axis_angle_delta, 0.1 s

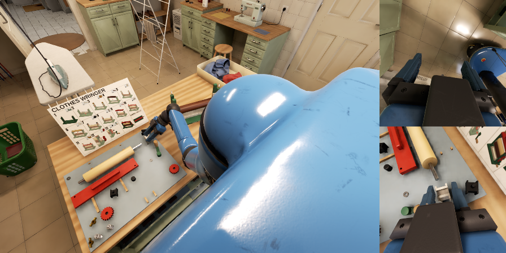R 579 -360 884, 40 65 -64, 86 -51 0, 40. L 322 670 842, 0 0 -100, 0 -100 0, 94. Base. Head -55 51. Camera 74 -62 1627, 36 -52 -77, -82 -57 0

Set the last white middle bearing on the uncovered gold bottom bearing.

right position: 0.0 0.0 -1.3; rotation: -0.68 -0.65 -0.33 0.1
left position: 0.0 0.0 0.0
base: 0.0 0.0 0.0
